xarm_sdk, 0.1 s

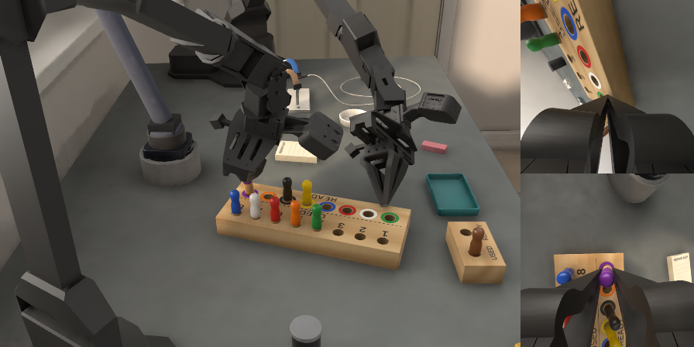R 157 -111 72, -19 31 -93, 19 94 27, 12. L 356 -116 42, 4 -82 -57, 50 51 -70, 0. Camera 294 -779 494, -15 84 -53, 99 14 -5
right.set_servo_cartesian([157.0, -111.4, 71.5, 163.8, -13.6, 172.6])
right.set_gripper_position(160)
left.set_servo_cartesian([355.7, -115.8, 41.7, -129.3, 25.6, 163.5])
left.set_gripper_position(0)

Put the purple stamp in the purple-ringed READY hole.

right.set_servo_cartesian([157.1, -112.0, 68.6, 164.2, -13.7, 172.6])
right.set_gripper_position(31)
left.set_servo_cartesian([355.7, -115.8, 41.7, -129.2, 25.5, 163.6])
